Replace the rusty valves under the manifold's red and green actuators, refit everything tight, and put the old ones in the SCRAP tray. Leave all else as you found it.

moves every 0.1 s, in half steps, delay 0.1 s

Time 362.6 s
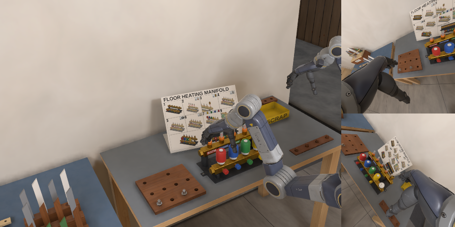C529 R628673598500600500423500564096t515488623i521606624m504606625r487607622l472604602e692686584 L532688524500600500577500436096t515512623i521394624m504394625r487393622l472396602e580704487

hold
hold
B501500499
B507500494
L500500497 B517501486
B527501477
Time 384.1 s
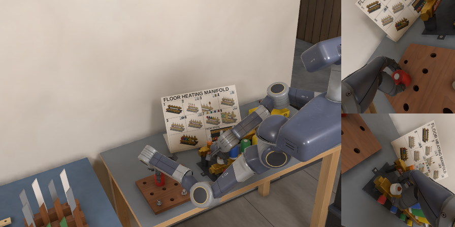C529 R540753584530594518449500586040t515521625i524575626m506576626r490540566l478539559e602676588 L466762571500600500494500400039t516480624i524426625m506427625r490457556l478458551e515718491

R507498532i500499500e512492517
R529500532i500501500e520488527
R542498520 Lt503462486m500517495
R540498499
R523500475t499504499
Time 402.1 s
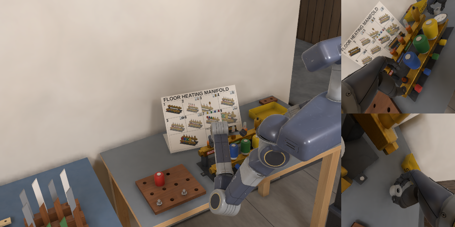C529 R632767653529594518449500586026t514527624i525568626m506567625r490543556l478541551e695675609 L540745586500600500495500400053t515487624i524419626m506420625r490460566l478461559e532732493

R500526496 L500536496500502500500t500496500i500505500m500504500
R501520498 L501530498t500494499i500503499m500503499r500500499
R501512498t504523493i497485496 L499518497t500498500i500503500m500503500r500500501
L499504497t500497500i500504500r500500501
R501500498498500499500 Lt500497500i500502500m500501500r500499500
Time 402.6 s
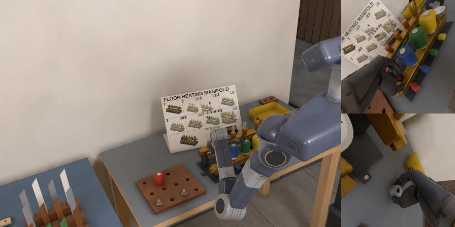C529 R632773653529594518449499586026t515526624i524568626m506567625r490543556l478541551e694679609 L540753586500600500494500400032t515477624i524430625m506430625r490460566l478461559e537735490

Lt501487497i499506498m500506498r500500497l501500498
Lt500497500i500502500m500502500r500500499l501500500
Li500501501r500500501
Lt499505501i501497501m500503501
hold
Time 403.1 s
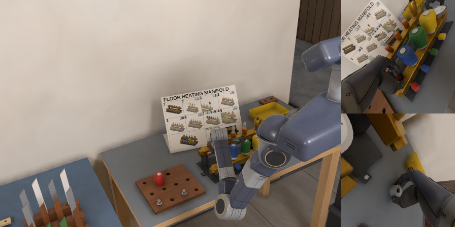C529 R631773653529594517448500586026t515526624i524568626m506566625r490543556l478541551e694679609 L540753586500600500494500400023t515471624i523433625m506434625r490460565l479461559e537735490

L501496498m500505500
Rt502523493 L501492498i500499500m500505500
L501486498m500505500
L501482498t500498500i500502500m500500499
Lt501493499i499504499m500501498r500500498l500500499
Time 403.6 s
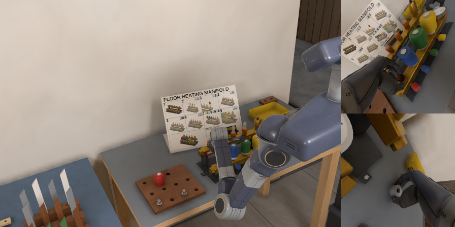C529 R631773653529594517448500586026t515526624i524568626m506566625r490543556l478541551e694679609 L540751586500600500494500400024t515474624i524431626m506440626r490460566l479461559e536735491

Lt501492499i499505499m500501499r500500497l500500497
Lr500500497
Lt499501501i501501501m500501501r500500502l500500502
Lt499500501i501502501m500503501
Lt499498501i500503501r500500502
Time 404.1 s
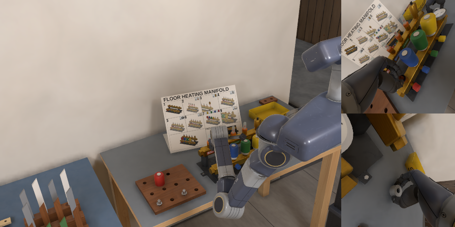C529 R631773653529594517448500586026t515526624i524568626m506566625r490543556l478541551e694679609 L540750586500600500494500400014t516467624i523436625m506441624r490460564l479461557e535734491

Rt501515496i499491498m500494498 Lt500496500i500506500m500504500
Rt500504500i500498500m500499500 Lt500495500i500506500m500505500
Rt500499500i500501500m500501500 Lt500499500i500507500m501500500
Rt500498500i500503500m500502500 L501498498t500499499i500502499m500501499
Rt500498500i500504500m500504500 Lt500494498i499503498m500503498r500500499l500500499
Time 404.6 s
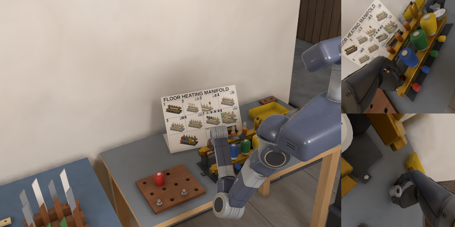C529 R632773653529594517448500586029t514524625i524568626m506567625r490543556l478541551e694679609 L540750586500600500494500400008t515465625i524442626m506445626r490460566l479461560e535734491

Rt500496500i500506500m500506500r500499501l500500501 Lt501493498r500500497l500500497
Rt501495499i500507500r500498503l500499503 Lm500502499
Rt501497499i500507500r500497505l501497504 Lr500500497l501500497
Rm501501500r500499506l501498505 Lr500500497
Ll500499498
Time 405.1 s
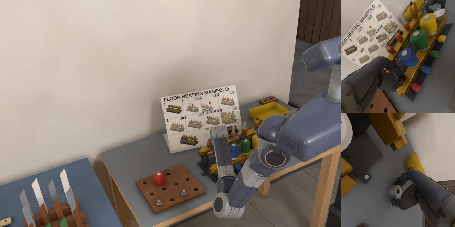C529 R632773653529594517449500586040t515519624i524575625m506574625r490541559l478540553e694679609 L540750586500600500494500400007t515465624i524442625m506445625r490460563l479461557e535734491

R501492498r500501503e496488505 L499496497
R499472497i500501500r500500502l500500502 L499488497r500499499
R495446496499498502500i500498500r500500502 L499478497
R491422491496494503500l501500502e512438499 L493472492502500501500
R482410482496490505500i500498500r500499501e506426496 L485472486
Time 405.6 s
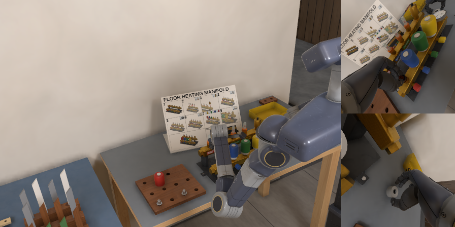C529 R631765653528594517448500585041t515519624i524576625m507574625r490541565l478539558e696670609 L539747586500600500494500400007t515465624i524442625m506445625r490459560l478460555e533733492

R465408470496490505500r500499501e496428498 L473478478
R450418461493490505500l500500501e484440501 L461484470
R438428453493490505500e478452505 L450488465
R432440448495490506500e470466508 L445494463
R428450446496490505500e461476512 L444494460
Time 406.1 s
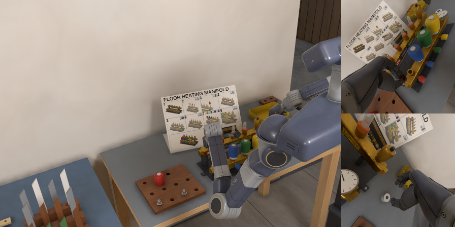C529 R620745645523596515440502580041t515519624i524575625m507574625r490540566l479539560e694657609 L531742580500600501494501400007t515465624i524442625m506445625r490459560l478460555e532733488

R426458442494490504500e455486516 L445496458
R423466439493490505500e448490517 L444498460
R421472438495490506500e445498518 L444500460
R417476436495490506500e434502517 L444500460
R417480438495490506500e432504516 L442500459
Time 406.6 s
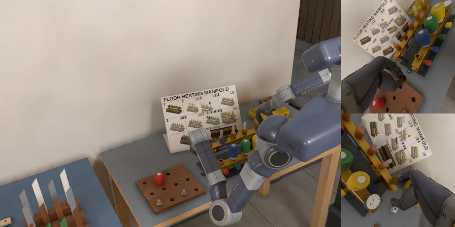C529 R600734629516598512433502574040t515519624i523574625m506572625r490540566l479539560e682652613 L516742569500600501494501400007t515465624i524442625m506445625r490459560l478460555e531732482

R418484439495490506500e430508513 L442500459
R419488437495490506500e429508510 L444500460
R419490437493490505500e426510507 L446502461
R418490439493490505500e423514503 L446502461
R419492437495490506500e425516500 L446504461
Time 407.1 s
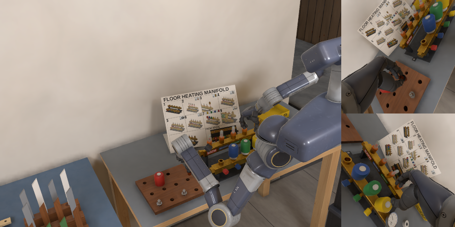C529 R576730612510599508426502567040t515519624i524574625m507574625r490540566l479539560e662654616 L500742559500600501494501400007t515465624i524442625m506445625r490459560l478460555e530730476

R419494437495490506500e423518494 L444506460
R419498437495490506500e423518490 L446506461
R421502438495490506500e425522486 L446506461
R422512441495490506500e428528483 L446510461
R430528447495490506500e431530478 L447512462
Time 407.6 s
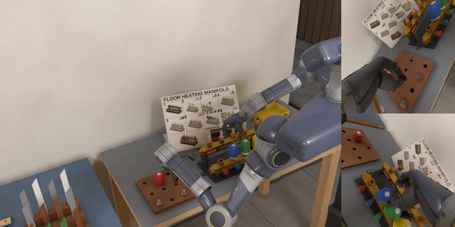C529 R553730595505600503420502560040t515519624i524574625m507574625r490540566l479539560e640659614 L484744548500600501494501400007t515465624i524442625m506445625r490459560l478460555e527727472

R448548460497492507500 L449516462499498502500
R468560474497494505500 L451520463
R488558488 L457524469
R500546496 L466530475
R504524497 L476532482500500500500
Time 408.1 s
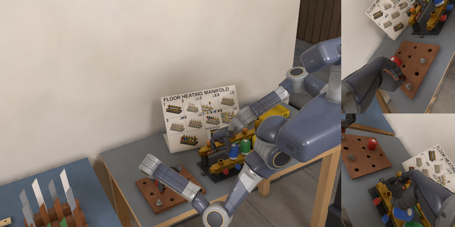C529 R540742586501600500416501555040t515519624i524574625m507574625r490540566l479539560e628669610 L469750539500600500495500400007t515465624i524442625m506445625r490459560l478460555e524724470

L486532487
L496526494e501500498
L504520497
R502500501 L504520497t501494498r500499499l501500499
Lt502493498i499504499
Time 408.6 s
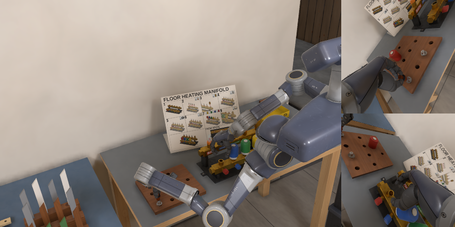C529 R540745586500600500416500555040t515519624i524574625m507574625r490540566l479539560e628671610 L465756536499600501495501400006t515464624i524442625m506446624r490459560l478460555e523724470

Lt501493498m500502500r499499498l500500498
hold
Ll500499499
Lr500500499
R500482500e499482502 L504512495
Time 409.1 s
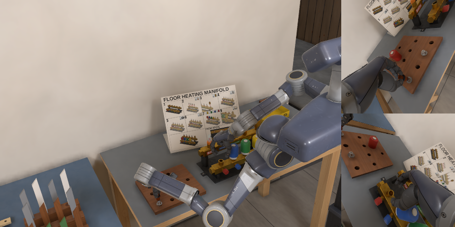C529 R540746586500600500416500555040t515519624i524574625m507574625r490540566l479539560e628671609 L465756536499600502495502400006t515464624i524442625m506447624r490458558l478459553e523724470

R500460500 L504502495
R510442503 L504486495
R526432510 L504468497
R549436523e551454518 L510452503t500495499i499504499
R572448535 L518446509t500496499m500501499r500500501l500501501
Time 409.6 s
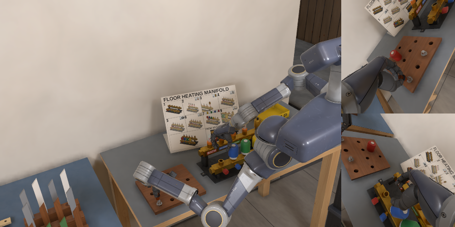C529 R543733588501600500416500555040t515519624i524574625m507574625r490540566l479539560e635662612 L465752536500600500495500400006t515464624i524441625m506446625r490458558l478459552e522723470

R585466541 L528450516
R588482544e595482519 L540454523r500500501
R589494545e600482513 L548462530i500503499m500501500
R589498545500500500500e604486505 L551470533
R588502542e598494498 L556476536
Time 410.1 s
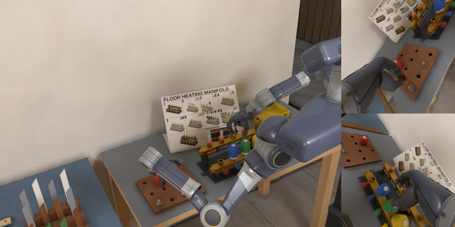C529 R563726598500600500416500555040t515519624i524574625m507574625r490540566l479539560e656657616 L473741541499600500495500400006t515465624i524442626m506446624r490458559l478459553e521723470

R585504541e599494492 L560478537
R570506534e577498488 L560482537
R552508525e556502489 L560486537
R529506514e534500494 L557488538
R511504505 L557492538
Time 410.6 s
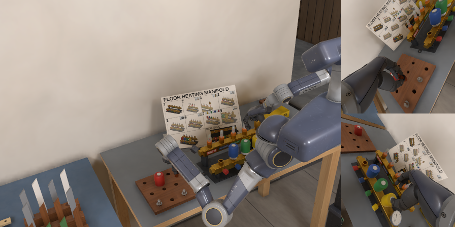C529 R583728608500600500416500555040t515519624i524574625m507574625r490540566l479539560e679655614 L488736551500600500495500400006t515465624i524442625m506446625r490458559l478459553e523725474

R503500499500500500500 L559494539
L558494537e501504516
L560492537e499502515
L560494537e499502520
L560496537
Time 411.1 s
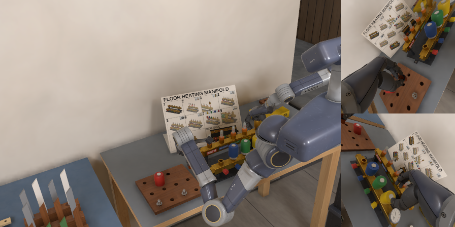C529 R584728609500600500416500555040t515519624i524574625m507574625r490540566l479539560e681655613 L505734563500600500495500400006t515465624i524442625m506446625r490458559l478459553e525727479

L560498537
L559498539
L560498537
L560500537
L560502537
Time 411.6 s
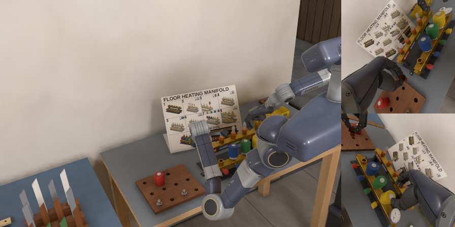C529 R584728609500600500416500555040t515519624i524574625m507574625r490540566l479539560e681655613 L520734572500600500495500400006t515465624i524442625m506446625r490458559l478459553e525728485

L558502537
L556504536e497496530
L550508530
L541512526
L531518519
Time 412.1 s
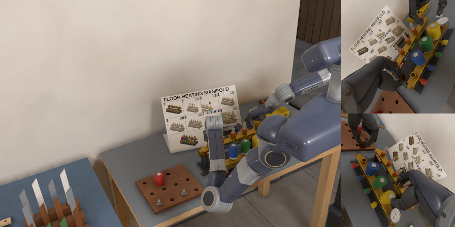C529 R584728609500600500416500555040t515519624i524574625m507574625r490540566l479539560e681655613 L535735582500600500495500400006t515465624i524442625m506446625r490458559l478459553e525728493

L520524509t502495499m500502499r500500501l501500501
L508526502
L503522499
L501514498
hold
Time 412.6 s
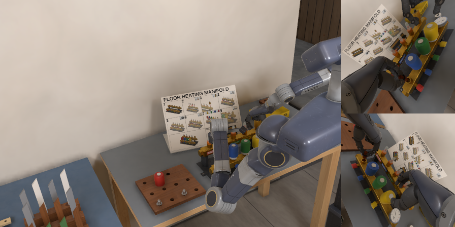C529 R584728609500600500416500555040t515519624i524574625m507574625r490540566l479539560e681655613 L539742586500600500495500400006t516465624i524441626m506446625r490458560l479460554e529731494

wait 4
R501500498
Lt500495499i499504499
hold
hold
hold
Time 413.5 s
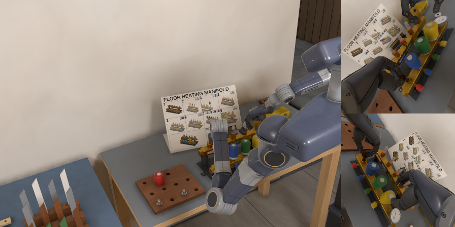C529 R584728609500600500416500555040t515519624i524574625m507574625r490540566l479539560e681656614 L539742586500600500495500400006t515465625i524442626m506446625r490458560l479460554e529731494

L501504494507500499500
L500508491518500500500
L500508487522500500500
L502508487525502499500
L502510487525502499500
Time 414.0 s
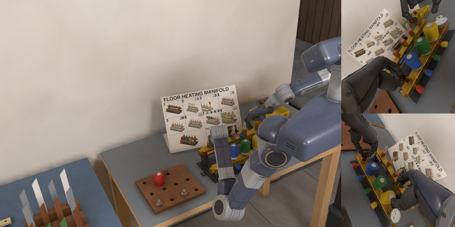C529 R584728609500600500416500555040t515519624i524574625m507574625r490540566l479539560e681656614 L539743585500599511495511401006t515465625i524442626m506446625r490458560l479460554e537736487

R503500499 L501510489522500500500
L500508496513500500500e548514483
L501508498e514504493
L501510498e505502498
L500506496e507502499
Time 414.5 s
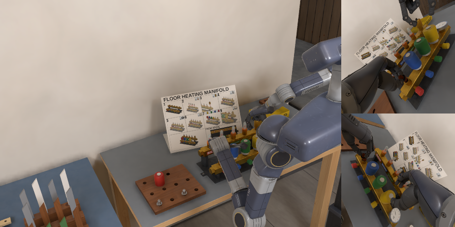C529 R585728609500600500416500555040t515519624i524574625m507574625r490540566l479539560e681656613 L539746584501597526494526404006t515465625i524442626m506446625r490458560l479460554e553741481

L501502494498500499500e498500499
L502500496489500499500e463490504
L502500501479500501500
L501500507475500501500
R499500497 L501500512475500501500
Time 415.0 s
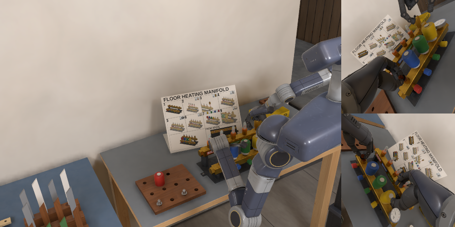C529 R585728609500600500416500555040t515519624i524574625m507574625r490540566l479539560e681656613 L539747583501598518494518402006t515465625i524442626m506447624r490458560l479460554e546739482

L501502512477500502500
L502504510481500502500
L500506504
L501508498
L502510496
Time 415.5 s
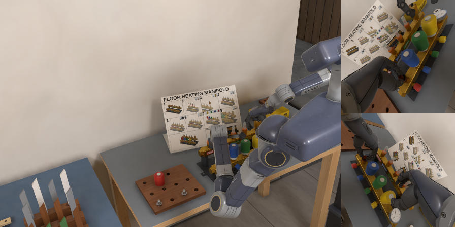C529 R585729609500600500416500555040t515519624i524574625m507574625r490540566l479539560e681656614 L539749586500600500494500400006t515465625i524442626m506447625r490458560l479460554e533733491

L501508498
L501506498
L501504498t500495498m500501500
L501502498
hold
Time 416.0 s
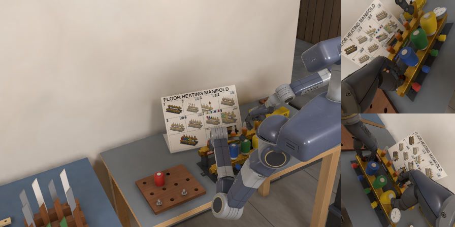C529 R585728609500600500416500555040t515519624i524574625m507574625r490540566l479539560e681656614 L539751586500600500494500400006t515465624i524442626m506447625r490458560l479460554e534734490

hold
Lt500496499i499503499
Lt500499500i500501500m500501500
Lt500501500i500499500m500499500
Lt500502500i500498500m500497500
Lt500503500i500496500m500496500
Lt500505500i500495500m500494501
L501500498t500508500i500491500m500485501r500501503l500500502
Lt500506500i500494500m500483501r500502503
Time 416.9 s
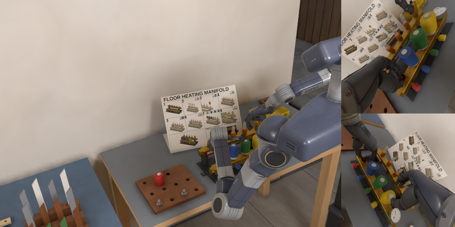C529 R585728609500600500416500555040t515519624i524574625m507574625r490540566l479539560e681656614 L539751585500600500494500400016t515470624i524436626m506442624r490458560l479460554e534734490

Lm500485501r500502503
Li499500500m500496500r500500502l500500502
L501500498m500503500r500500502
L503506499498498499500m500505500r500500502
L503512499r500500502l500501501
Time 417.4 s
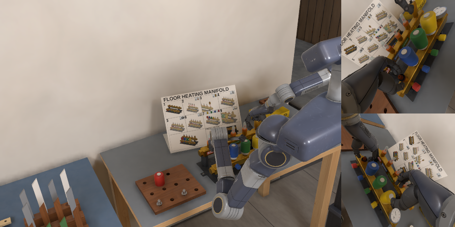C529 R585728609500600500416500555040t515519624i524574625m507574625r490540566l479539560e681656614 L539752586500600500495500400029t515475624i523432626m506430625r490460565l478460558e535734490

L504508497
L502502496
Ll501500501
hold
Lt500495500i500506500m500505500
hold
